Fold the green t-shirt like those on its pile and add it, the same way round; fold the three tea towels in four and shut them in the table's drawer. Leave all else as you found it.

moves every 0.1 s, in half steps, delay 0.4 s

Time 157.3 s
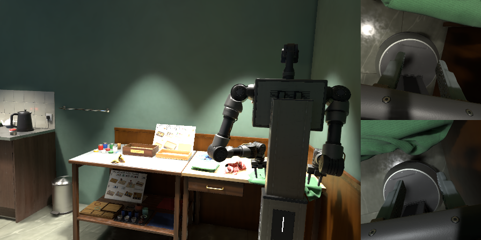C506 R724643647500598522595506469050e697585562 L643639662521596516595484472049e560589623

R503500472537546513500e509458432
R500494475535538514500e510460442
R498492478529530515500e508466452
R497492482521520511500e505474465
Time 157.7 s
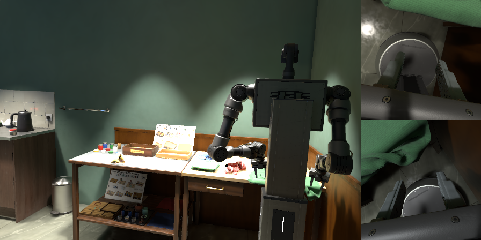C506 R727646642511590542578518440050e698580549 L643639662521596516595484472049e560589623

R497494490512510507500
R499498496505504503500
hold
R500500500
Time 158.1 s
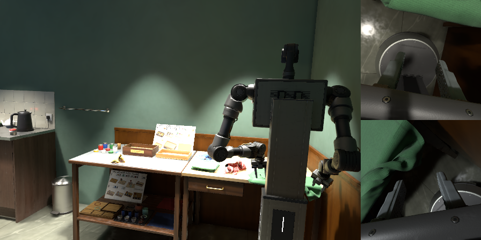C506 R727645637515581557557540429050e700572538 L643639662521596516595484472049e560589623

hold
hold
hold
R501506504505506503500
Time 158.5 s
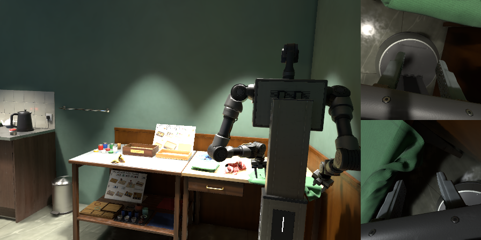C506 R727645637515579560554544428050e700570535 L643639662521596516595484472049e560589623

R503512510514512507500
R504518514521518511500e503504503
R504520514529524515500e505506505
R504522514535528522500e504508507
R503522510540530527500e500508508
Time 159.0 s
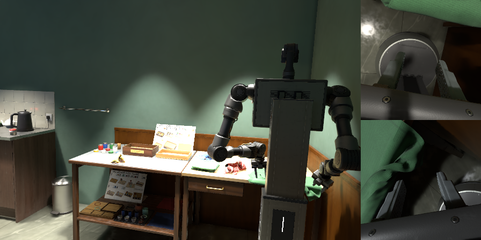C506 R726645637516578560553545428050e700570535 L643639662521596516595484472049e560589623

R502518506543528528500e501508510
R500512500543528530500e501508510
R498508494541524529500e503506510
R497504490538520527500e502506508
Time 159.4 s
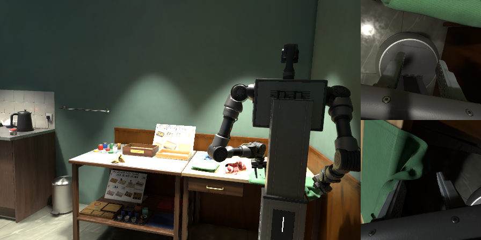C506 R727650640519565574532567433050e700571536 L643639662521596516595484472049e560589623

R497500488531514523500e502506508
R497500490523510519500e501504504
R498500492516506512500
hold
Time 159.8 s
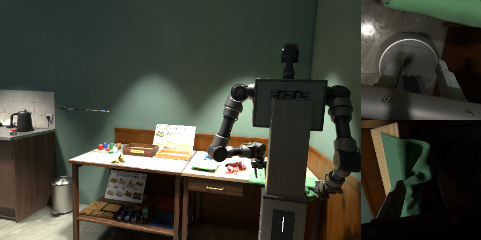C506 R727652640522545586505588453050e700573538 L643639662521596516595484472049e560589623

hold
hold
B499500500
B493500500
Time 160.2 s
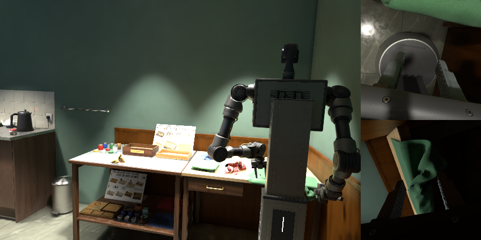C506 R727652638523534591491594467050e701574540 L643639662521596516595484472049e560589623

B485500500
B476500500
B467500500
B458500500
B451500500
